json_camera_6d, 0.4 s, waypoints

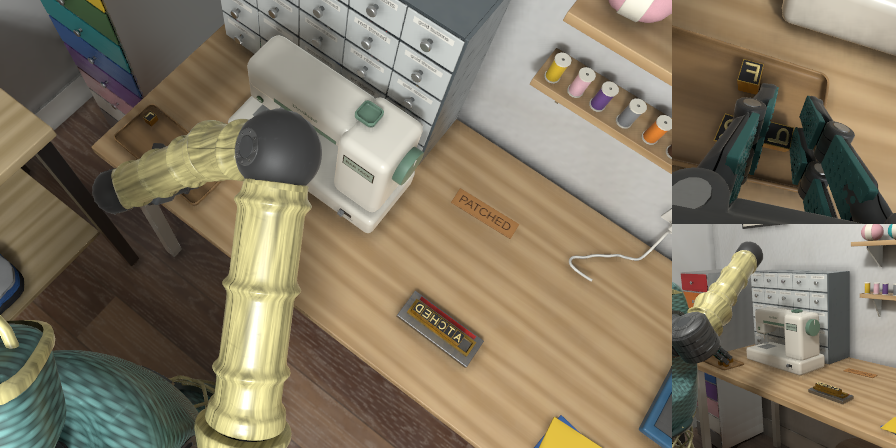R -326 -111 1361, 40 -21 89, 77 61 -20, 23. Camera 1286, 6 -37 -93
{"arm": {"position": [-0.326, -0.111, 1.361], "rotation": [0.500, -0.765, -0.406, 0.768, 0.608, -0.200], "gripper": 0.023}}

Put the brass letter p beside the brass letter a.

{"arm": {"position": [-0.324, -0.119, 1.342], "rotation": [0.501, -0.765, -0.406, 0.768, 0.608, -0.199], "gripper": 0.014}}
